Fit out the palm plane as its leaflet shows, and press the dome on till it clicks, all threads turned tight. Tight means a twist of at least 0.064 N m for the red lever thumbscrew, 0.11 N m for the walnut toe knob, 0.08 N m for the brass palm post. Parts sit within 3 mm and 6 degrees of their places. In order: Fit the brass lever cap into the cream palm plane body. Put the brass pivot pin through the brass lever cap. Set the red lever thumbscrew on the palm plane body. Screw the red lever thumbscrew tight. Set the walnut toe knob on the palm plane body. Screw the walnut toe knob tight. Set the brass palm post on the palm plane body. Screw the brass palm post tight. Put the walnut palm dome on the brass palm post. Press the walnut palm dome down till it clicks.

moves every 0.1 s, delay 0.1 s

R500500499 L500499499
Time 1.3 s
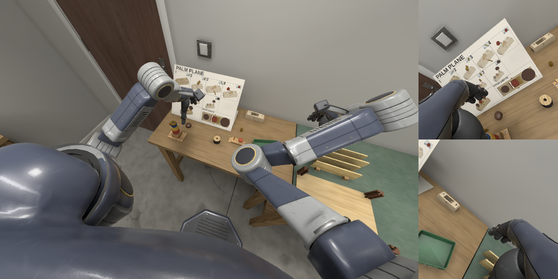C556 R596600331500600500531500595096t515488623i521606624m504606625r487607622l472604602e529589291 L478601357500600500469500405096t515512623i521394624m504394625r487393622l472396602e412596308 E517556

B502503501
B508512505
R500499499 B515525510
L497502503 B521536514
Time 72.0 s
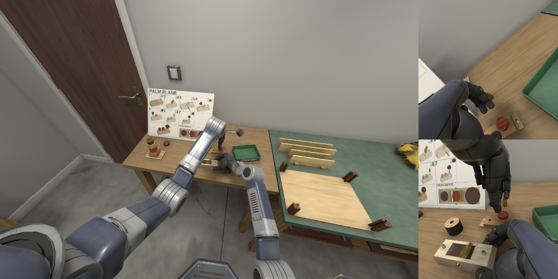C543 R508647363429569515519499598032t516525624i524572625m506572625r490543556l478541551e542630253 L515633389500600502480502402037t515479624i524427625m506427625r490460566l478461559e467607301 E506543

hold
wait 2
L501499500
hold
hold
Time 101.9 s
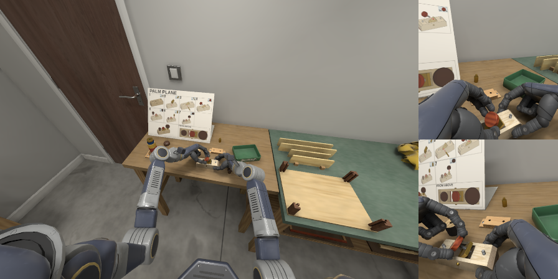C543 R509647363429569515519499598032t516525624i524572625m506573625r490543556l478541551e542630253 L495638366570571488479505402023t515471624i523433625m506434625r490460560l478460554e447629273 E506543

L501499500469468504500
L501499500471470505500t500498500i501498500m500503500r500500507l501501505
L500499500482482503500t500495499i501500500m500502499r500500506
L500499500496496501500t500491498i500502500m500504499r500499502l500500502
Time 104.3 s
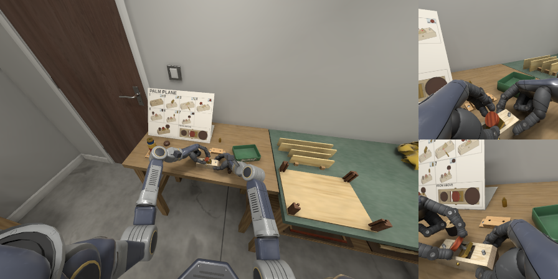C543 R509647363429569515520499598032t516525624i524572625m507573625r490543556l478541551e542630253 L495638366570570488467517407023t515471624i524433625m506433625r490459556l478459551e446628274 E506543

L501499500469468505500
L501499499469468505500
L500499500471470504500i500503500m500503500r500501510l501502508
L500499500482482503500t500495499i499501500m500502500r500501509
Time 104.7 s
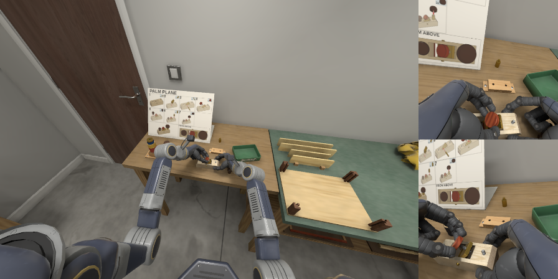C543 R509647363429569515520499598032t516525624i524572625m507573625r490543556l478541551e542630253 L495637366570570489514471405022t515471624i524434625m506434625r490460558l478460553e448627276 E506543

L500500501496497501500t501490498i499503499m500504499r500500505l501501504
L500500500512514498500t501486496i499505499m500505498r500499498l501499498
L500500499525526496500r500500497
L500500500530530495500t501487496i499506498m500505498r500500497l501499498
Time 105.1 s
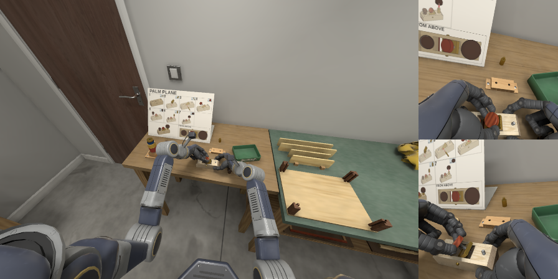C543 R509647363429569515520499598032t516525624i524572625m507573625r490543556l478541551e542630253 L495638366570570488498485401019t515469624i524435625m506435625r490460562l479460556e447628275 E506543

L500500500531531495500i499506498r500500497l500500498
L500500500532532495500t500488497l500500498
L500500500532532495500r500500497l500500498
L500499500532532494500
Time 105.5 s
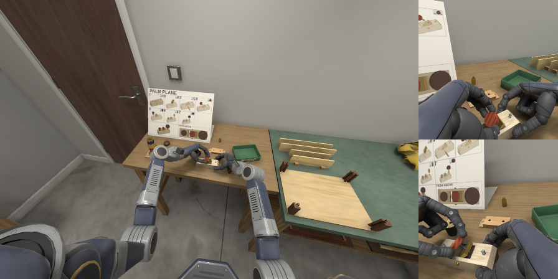C543 R509647363429569515520499598032t516525624i524572625m507573625r490543556l478541551e542630253 L495638366569571487453531418019t516469624i523436625m506436625r491460559l479460554e444627277 E506543

L500499500530529495500t500491498i500504499m500503499l500500499
L500499499519518497500t500497500i500501500m500501500r500500501
L501499499504504499500t500501500i500499500m500499500l500500501
L501499499487487502500t500502500i500498500m500498500
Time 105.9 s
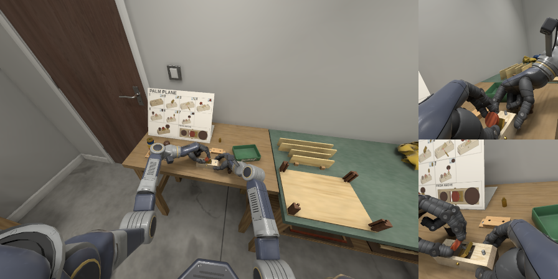C543 R509647363429569515520499598032t516525624i524572625m507573625r490543556l478541551e542630253 L495638366570570488436554444021t516471625i524435625m506435625r491460559l479460553e443623284 E506543

L501499498475475505500
L501499498470470505500
L501499499469468505500
L501500499469468505500i500501500
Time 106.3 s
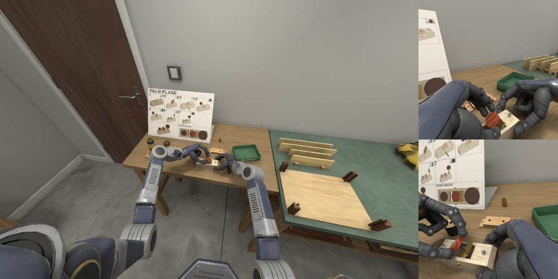C543 R509647363429569515520499598032t516526624i524572625m507573625r490543556l478541551e542630253 L495638366570571488466517407024t516472625i524433625m506434625r491460559l479460554e445628275 E506543

L501499499469468505500
L501499499469468505500
L500499500471470505500t499497500i500503500m501503500r499500507l500501506
L500499500482481503500t500495499i500501500m500501500r499500506
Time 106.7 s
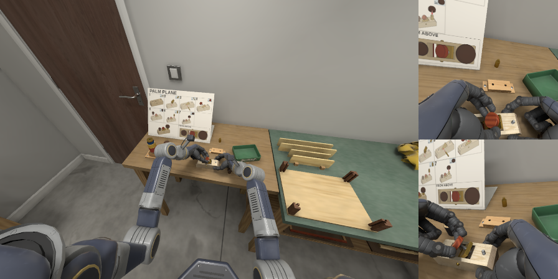C543 R509647363429569515520499598032t516525624i524572625m507573625r490543556l478541551e542630253 L495637366570570489516469406022t515472625i524435625m506435625r490460563l479461557e448627277 E506543

L500500500496496501500t500490498i499503499m500503499r500499503l500500502
L500500499512513498500t501487496i499504499m500505498r500500497l501499497
L500500499525526496500r500500497l501499497
L500500499530531495500t501488496i499506498m500505498r500500497l501499498
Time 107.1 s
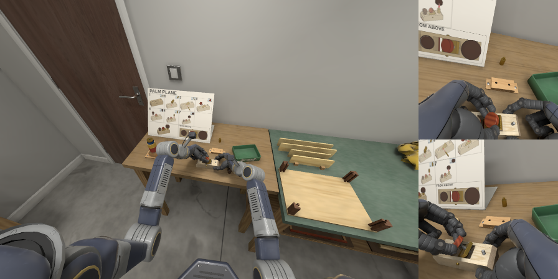C543 R509647363429569515520499598032t516526624i524572625m507573625r490543556l478541551e542630253 L495638366570571488498485401019t516469624i524436625m506435625r490460562l479460556e447628275 E506543

L500500500531531495500r500500497l500500498
L500500500532531494500l500500498
L499500499532532495500i499505499r500499497l500500498
L500499499532532495500
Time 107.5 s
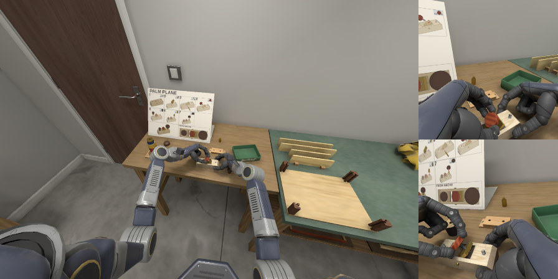C543 R509647363429569515520499598032t516526624i524572625m507573625r490543556l478541551e542630253 L495638366570571487453532418019t516469624i523436625m506435624r490460559l479460554e444627277 E506543

L500499500530530495500t500491498i500504499m500504499r500500498l500500499
L500499500518518497500t500497500i500502500m500501500r500501500
L500499499504503499500t500501500i500499500m500499500r500501501l500500501
L500499498488487502500t500501500i500498500m500498500
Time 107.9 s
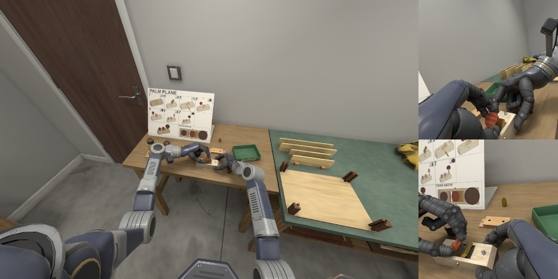C543 R509647363429569515520499598032t516525624i524572625m507573625r490543556l478541551e542630253 L495638366570570488437553444020t516471624i524436625m506435625r490460558l478460553e443623284 E506543

L501499499475475505500r500500501
L501499499470470505500
L501499499469468505500m500501500
L501499499469468505500
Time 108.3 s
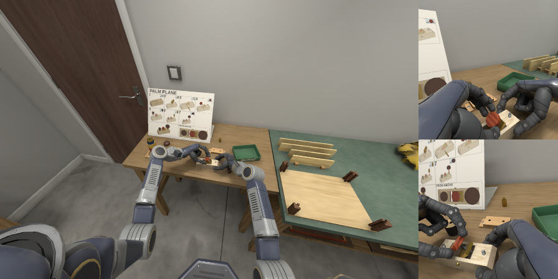C543 R509647363429569515520499598032t516526624i524572625m507573625r490543556l478541551e542630253 L495638366570571488466517407023t515472624i524434625m506434625r490460559l478460554e444628275 E506543

L501499499469468505500
L500499499468468505500t500499499i500501500
Rt502532488 L500499499471470505500t499500500i500503501m500502501r500500507l501501506
L501499500482481503500t500496499i500501500m500501500r500500506l501501505
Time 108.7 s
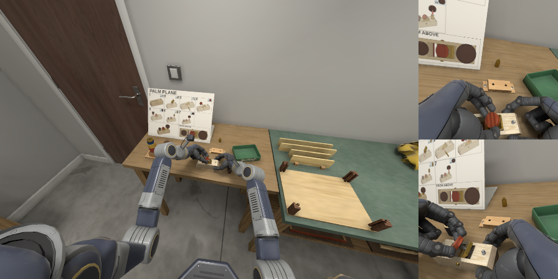C543 R509647363429569515520499598032t516525624i524572625m507573625r490543556l478541551e542630253 L495638366570570489513471405022t515472624i524435625m506435625r490460561l479460555e447627277 E506543

L501500500496496501500t501491498i499502499m500503499r500499502l500500502
L500500499512513498500t502486497i499504498m500504498r500500497l500500497
L500500499525526496500r500500497
L500500499530531495500m500505498r500500497l501499498
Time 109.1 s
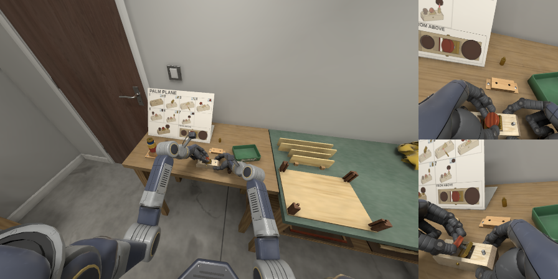C543 R509647363429569515520499598032t516526624i524572625m507573625r490543556l478541551e542630253 L495638366570570488498485401019t516469624i523435625m506436625r490460562l479461556e446628275 E506543

L500500499531532495500t500489497i499505499r500500497l501499498
L500500500532532495500l501499498
L500500500532531495500r500500497l500500498
L500500499532531494500
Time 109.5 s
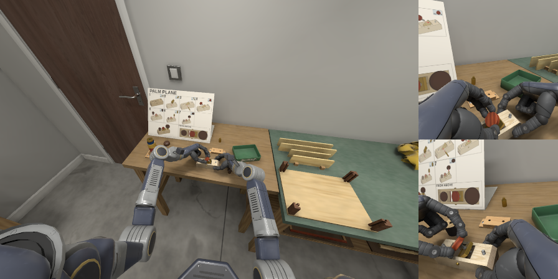C543 R509647363429569515520499598032t516526624i524572625m507573625r490543556l478541551e542630253 L495638366570571487453531417018t516469624i523435625m506436625r491460559l479460554e443627277 E506543

L500499499530530495500t499489497r499499498l500500498
L500499500519518497500
L501499500507506499500
Lr500499499l500499499
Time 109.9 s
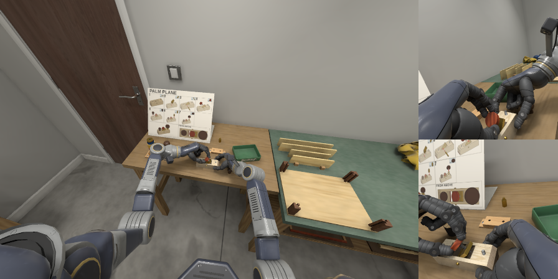C543 R509647363429569515520499598032t516526624i524572625m507573625r490543556l478541551e542630253 L495638366570570488436555446018t516469624i523435625m506436625r490459557l479460552e442623285 E506543

hold
Lt499492498i500504499m500503499
L500499499t500497500i500501500m500501500
L500499499497498500500t500501500i500499500m500499500r500501501l500501501
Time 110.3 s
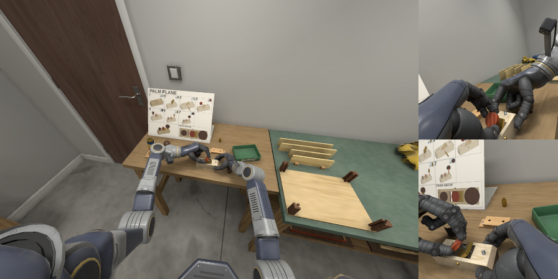C543 R509647363429569515520499598032t516526624i524572625m507573625r490543556l478541551e542630253 L495638366570571488436554446019t516470624i524435625m506436625r490459556l478459551e442623285 E506543

L501500499486487502500t500502500i500498500m500498500
L501500499475474505500
L501499498470469505500
L501498498469468505500
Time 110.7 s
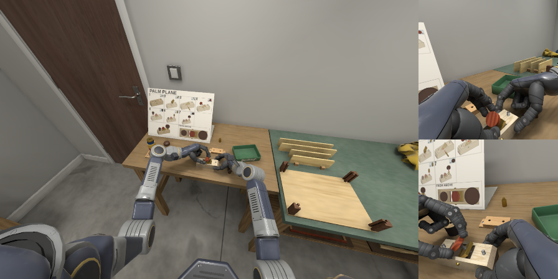C543 R509647363429569515520499598032t516526624i524572625m507573625r490543556l478541551e542630253 L495638366570571488456528415024t515472624i524433625m506434625r490460557l478460552e443627276 E506543

L501499499469468505500i500501500
L500499500469468505500
L500499500469468505500
L500500499471470504500t500497500i500503500m500503500r500500509l501501507
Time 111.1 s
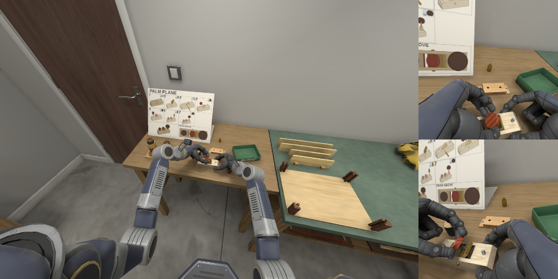C543 R509647363429569515520499598032t516526624i524572625m507573625r490543556l478541551e542630253 L495638366570571488502481402023t515472624i524434625m506434625r490460557l478460552e446628275 E506543

L500500499482481503500t500496499i500501500m500501500r500500508
L501500499496496501500t500491498i500503499m500503499r500499504l501500504
L501500499512513498500t501487496i499504498m500504498r500500497l500499498
L500500499525526496500m500505498r500500497l501500497
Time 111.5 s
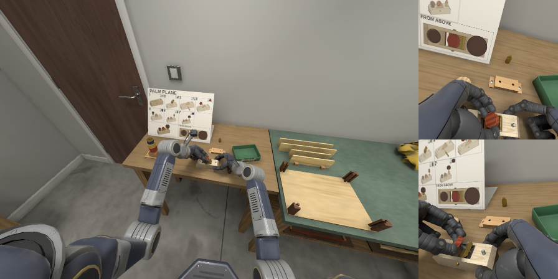C543 R509647363429569515519499598032t516526624i524572625m507573625r490543556l478541551e542630253 L495638366570570488510474404020t515470624i524436625m506435625r490459563l479460557e446627276 E506543

L500500499530530495500i499505499r500500497l500500498
Rt503532488m498485496 L500500500531531495500t501489497m500505498r500500497l500499498
L500500500532532495500l500500498
L500499500532532495500r500499497l500499498
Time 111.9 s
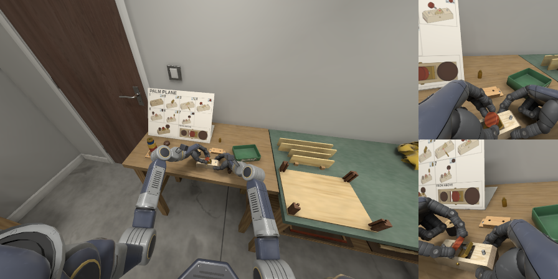C543 R509647363429569515520499598032t516526624i524572625m506573625r490543556l478541551e542630253 L495638366570571487458526413019t516470624i523435625m506435624r490460559l479460554e443628275 E506543

L500499499532531495500
L500499499530529495500t500492498i500504499m500504499l500500499
L500499499519518497500t500497500i500501500m500501500r500501501
L500499499504504499500t500501500i500499500m500499500r500501501l500501501
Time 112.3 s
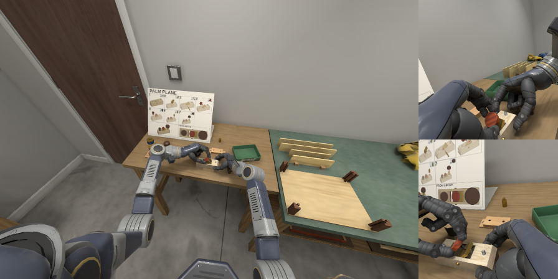C543 R509647363429569515519499598032t516525624i524572625m506572625r490543556l478541551e542630253 L495638366570571488436554445020t515470624i524435625m507435625r490459558l478460553e441623284 E506543

L500499499487488502500t500501500i500498500m500499500
L501499499475474504500
L501499498470469505500
L501499498469468505500
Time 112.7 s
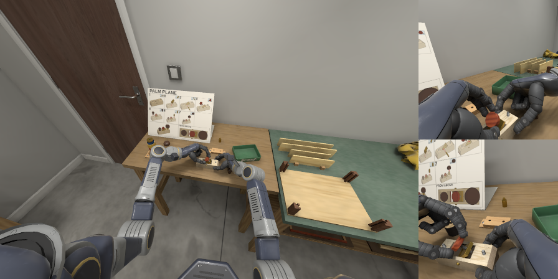C543 R509647363429569515519499598032t516525624i524572625m506573625r490543556l478541551e542630253 L495638366570570488456528415023t515472624i524433625m507434625r490460559l478460554e443627276 E506543

L501499500469468505500i500501500
L501499500469468505500
L500499499469468505500
L500499500471470504500t500501500i500503500m500503500r500500507l501501506
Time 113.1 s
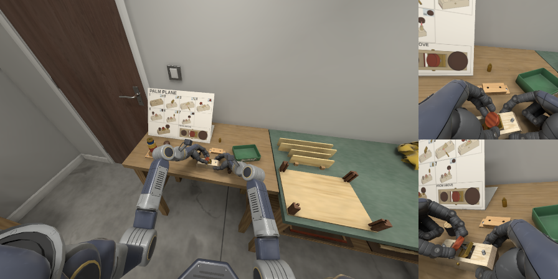C543 R509647363429569515519499598032t516525624i524572625m506573625r490543556l478541551e542630253 L495638366570570489503482402023t515472624i524434625m507434625r490460559l478460554e445628275 E506543

L500499500482482503500t500496499i500501500m500501500l501501505
L500500499496496501500t501491498i499503499m500503499r500499503l500500502
L500500499512513498500t501489497i499503499m500503498r500500497l501500497
L500500499525526496500t501492498i499502499r500500497
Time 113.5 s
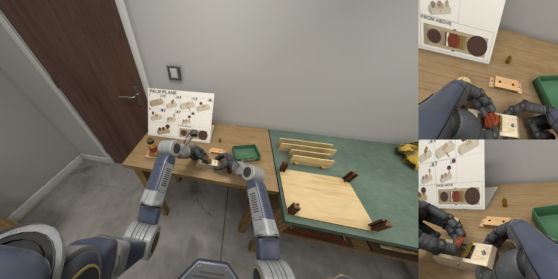C543 R509647363429569515519499598032t516525624i524572625m506573625r490543556l478541551e542630253 L495638366570570488510474404019t516470624i523436625m507435625r491459563l479461557e446627276 E506543

L500500499530531495500t500492498i500503499m500504499r499500497l501499498
L500500499531531495500t500491498i500504499r499500497l500500498
L500500500532531495500t500490498i500505499m499505499l500500498
L500500500532532495500i499505499r500499497l500500498
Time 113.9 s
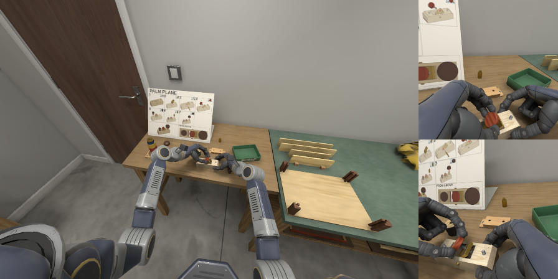C543 R509647363429569515519499598032t516525624i524572625m506573625r490543556l478541551e542630253 L495638366570570488464520409019t516470624i524436625m506436625r490460560l479461554e443628275 E506543

L500499499532532495500t500489497m500505498r500499497l500499498
L500499499530529495500t499492498i499504499m500504499r500500498
L500499500519518497500t500497500i500501500m500501500r500501501l500500501
L501499499504504499500t500501500i500499500m500499500
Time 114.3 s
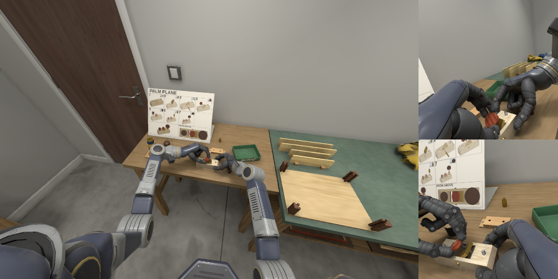C543 R509647363429569515520499598032t516525624i524572625m506572625r490543556l478541551e542630253 L495638366570570488436554445019t516470624i524436625m506436625r490460558l478460552e441623284 E506543

L501499498487488502500t500502500i500498500m500498500
L501500499475475505500
L501500499470469505500
L501499499469468505500
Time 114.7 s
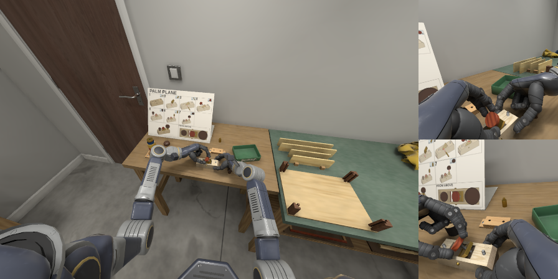C543 R509647363429569515519499598032t516525624i524572625m506572625r490543556l478541551e542630253 L495638366570570488456528415023t516472624i524434625m506434625r490460559l478460554e442627276 E506543

Rt501532488m500485495 L501499499469468505500i500501500
L500499499469468505500r500500501l501501501
L501499499469468505500
L501499500471470505500t499498500i500502500m500503500r500500507l501500506
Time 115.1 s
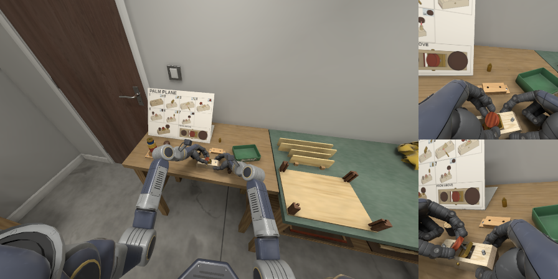C543 R509647363429569515520499598032t516525624i524572625m506572625r490543556l478541551e542630253 L495638366570570488502481402023t516472624i524434625m506434625r490460560l479461554e445628275 E506543

L500499500482481503500t500496499i500501500m500502499r500500506l500500505
L500499499496496501500t500491498i499503499m500503499r500499502l500499502
L500500499512513498500t501487497i499504499m500505498r500500497l501500497
L500500499525526496500r500500497l501500497
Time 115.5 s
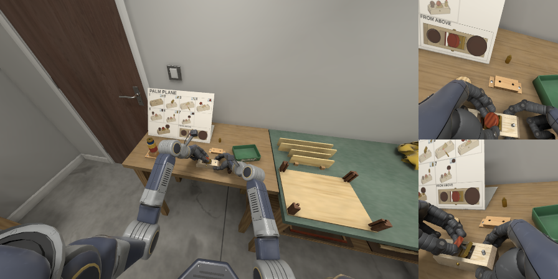C543 R509647363429569515519499598032t516525624i524572625m506572625r490543556l478541551e542630253 L495638366570570488510474404020t515470624i523435625m506435625r490460564l479461558e445627276 E506543

L499500499530531495500i500505499m500506498r500500497l501500497
L499500500532531495500r500500497l500500498
L500500500532531494500l500500498
L500500500532532495500r500500497l500499498
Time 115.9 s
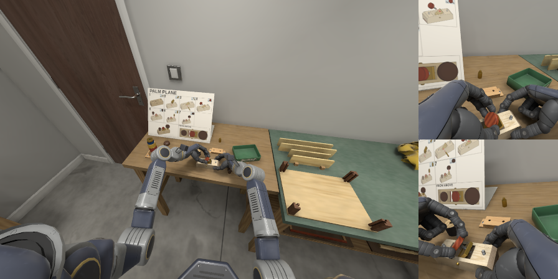C543 R509647363429569515520499598032t516525624i524572625m506572625r490543556l478541551e542630253 L495638366570570488464521409019t516470624i524436625m506435625r490460560l479461554e442628275 E506543

L500499500532532495500
L500499500530529495500
L500499499519518497500r500499498l500499498
hold
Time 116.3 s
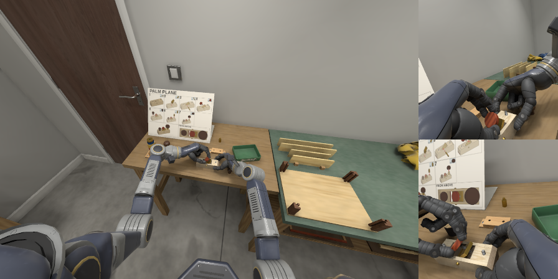C543 R509647363429569515520499598032t516525624i524572625m506572625r490543556l478541551e542630253 L495638366570570489437554445019t516470624i524436625m506435625r490460558l479460553e440623284 E506543

hold
Lt499493498i499503499m500503499r499499499l500499499
hold
Lr499498499
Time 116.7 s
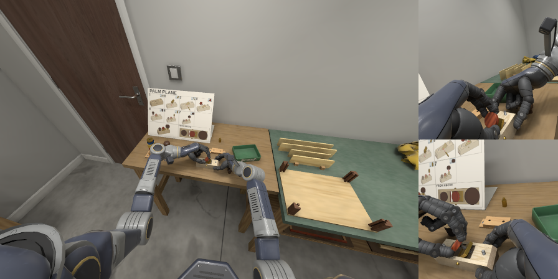C543 R509647363429569515520499598032t516525624i524572625m506572625r490543556l478541551e542630253 L495638366570571488436554446019t516470624i524436625m506435625r490459556l478458551e440623284 E506543

Lt500496499i500501500m500502499r500499500
Lt500499500i501500500m500501500r501501500l500501500
L500499500493493501500t500501500i500499500m500498500
L500499499480480503500t500502500i500498500m500498500
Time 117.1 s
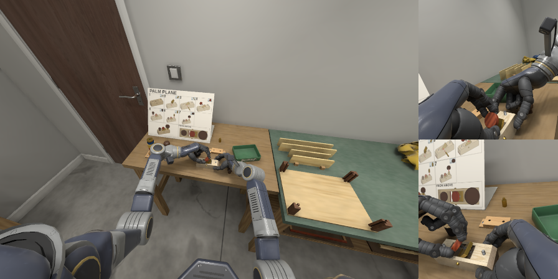C543 R509647363429569515520499598032t516525624i524572625m506572625r490543556l478541551e542630253 L495638366570571488438551441022t516472624i524435625m506434625r491459556l478459551e441624283 E506543

L501500498471471505500
L501499499469468505500
L501499499469468504500t500501500r500500502l501500501
L501499499469468504500
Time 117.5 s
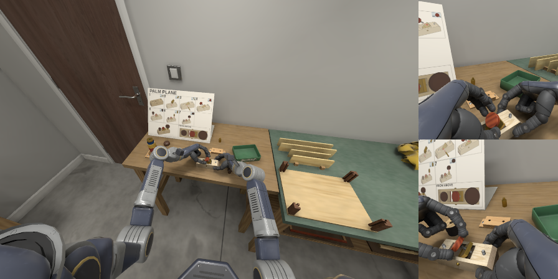C543 R509647363429569515520499598032t516525624i524572625m506572625r490543556l478541551e542630253 L495638366570570488473511404024t516473624i524434625m506433625r491459556l478459551e442628274 E506543

L500499500469468505500r500501502l501501503
L500499499469468505500r499499504l500501503
L500499500476475504500t500498500r499500508l500502507
L500500500488489502500t500494499i499502500m500502500r499500506l500501505
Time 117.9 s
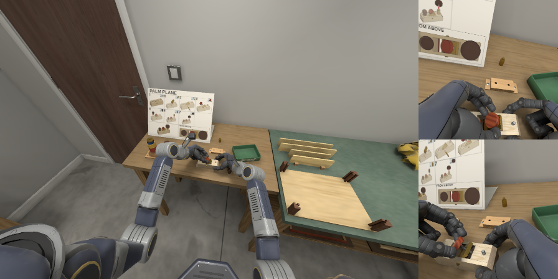C543 R509647363429569515519499598032t516525624i524572625m506572625r490543556l478541551e542630253 L495638366570570490517469406025t516473624i524434625m506433625r490459562l478461555e445627277 E506543

L500501499504505500500t499499500i499500500m500501500r500500504l500500504
L500500499519520497500t500495499i500502500m500502500r500500501l500500501
L500500499528529495500t500491498i500504499m500504499r500500497l501499498
L500500499531532495500t501488497i500505499m500505498
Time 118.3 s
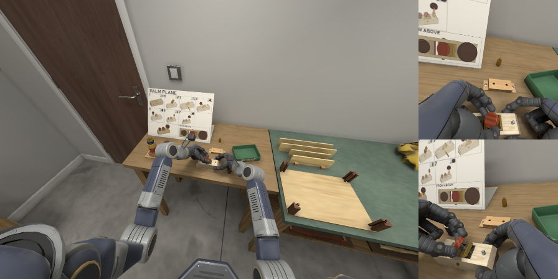C543 R509647363429569515520499598032t516525624i524572625m506572625r490543556l478541551e542630253 L495638366570570488492490401020t516470624i524435625m506434625r490460565l478461559e443628274 E506543

L499500500532532495500l501499497
L499499500532531494500t500489497i499506499m500506498r500500497l500500498
L499499500532531494500l500500498
L500499500532532495500r500500497l500500498
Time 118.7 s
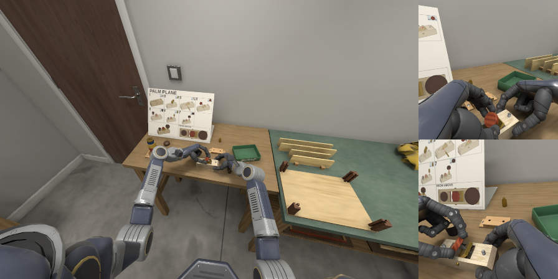C543 R509647363429569515520499598032t516525624i524572625m506572625r490543556l478541551e542630253 L495638366570570487449537422019t516470624i524436625m506435625r490460561l479460555e441626278 E506543

L500499500525524496500r500499497l500499498
L500499499512511498500
Li499504498r500499498l500499498
Lt499491498i499503499m500504499r500499498l500499498
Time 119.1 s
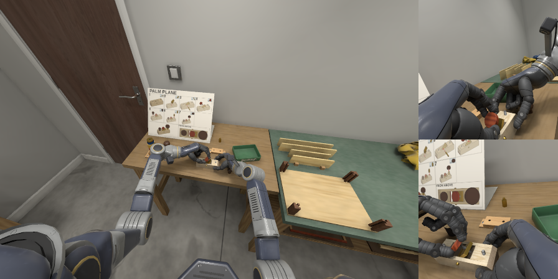C543 R509647363429569515520499598032t516525624i524572625m506572625r490543556l478541551e542630253 L495638366570570488436554446019t516470624i523436625m506435625r490459558l478459553e440623284 E506543

L500499499500500500500t499493498i500502499m500503499
Lt500497499i500501500m500502499
Lt501500500m500501500r500501501l500501501
L501499499493493501500t500501500i500499500m500499500
